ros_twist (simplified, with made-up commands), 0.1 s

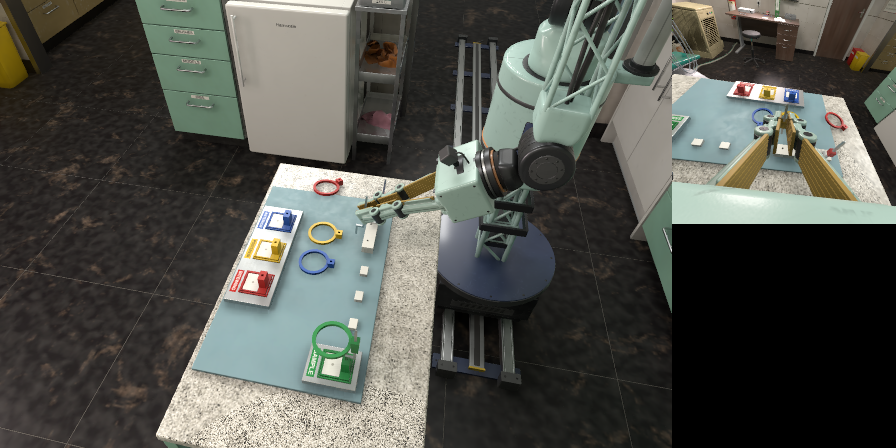R 617 -416 127, 0 -83 -55, -100 0 1, 10. Base. Camera 1276 -342 788, -67 -15 -73, -21 98 0

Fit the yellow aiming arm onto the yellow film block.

twist: {linear: {x: 0.080, y: -0.212, z: 0.066}, angular: {x: 0.08, y: 0.00, z: 0.01}}
gripper: {position: 0.000}
cmd_vel: {linear: {x: 0.000, y: 0.000}, angular: {z: 0.00}}
